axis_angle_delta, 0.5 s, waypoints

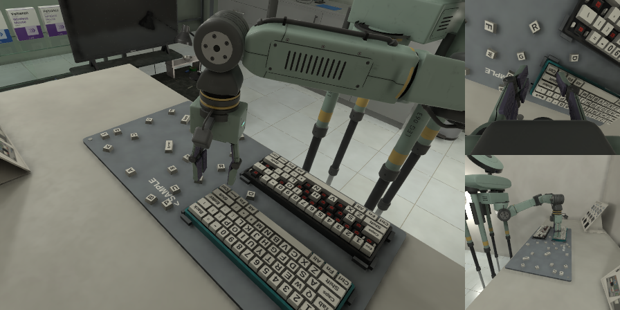R 707 14 75, 0 0 -100, -57 82 0, 52. Camera 949 334 440, -51 -59 -62, -79 60 8

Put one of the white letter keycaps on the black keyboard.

position: 0.4 -5.3 -1.4; rotation: -0.04 -0.03 1.00 9.8; gripper: 2.7
